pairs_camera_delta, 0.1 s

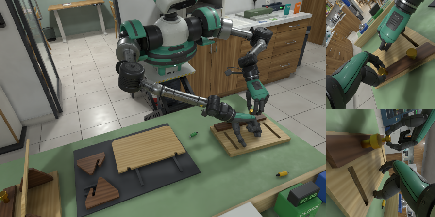R 351 122 907, 44 90 6, 81 -42 40, 67, tips 13 7 124, 23 89 125, 7 89 125, -10 41 65, -21 39 59. L 397 11 1000, 9 82 56, -26 -53 81, 19, tips 15 -30 124, 24 -64 125, 6 -64 125, -10 -40 60, -21 -40 55. Base. Camera 665, -8 -83 -55

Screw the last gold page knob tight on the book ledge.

R: position x=+0 y=+5 z=+3 rotation rx=+0.0 ry=-0.3 rz=+0.5 grip=+1 thumb thumb_x=+2 thumb_y=+0 thumb_z=+1 index index_x=+1 index_y=+0 index_z=+0 middle middle_x=+0 middle_y=+0 middle_z=+0 ring ring_x=+0 ring_y=+0 ring_z=+0 little little_x=+0 little_y=+0 little_z=+0 | L: position x=+1 y=+0 z=+0 rotation rx=+1.7 ry=+21.0 rz=+14.4 grip=-15 thumb thumb_x=+1 thumb_y=-16 thumb_z=-5 index index_x=-2 index_y=+9 index_z=-3 middle middle_x=+0 middle_y=+7 middle_z=-2 ring ring_x=+0 ring_y=-1 ring_z=-3 little little_x=+0 little_y=-1 little_z=-2 | base forward=+0 left=+0 turn_left=+0.0
